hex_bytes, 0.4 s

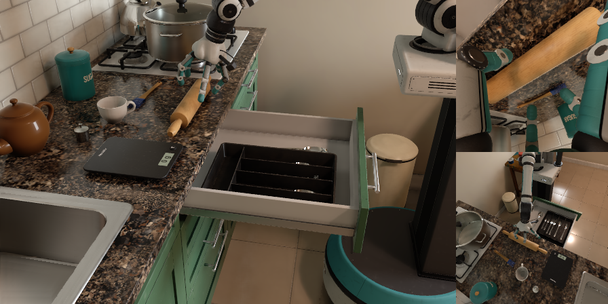R -97 551 1305, -35 93 8, -91 -36 20, 92, tips 0 -54 147, 112 -36 130, 32 44 147, -32 44 147, -113 -37 129. Camera 788, -1 52 85, 100 1 0

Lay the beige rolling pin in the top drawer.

80381499B8008008008878008627ED7E88008107CC7B37E98347B37E982180A821
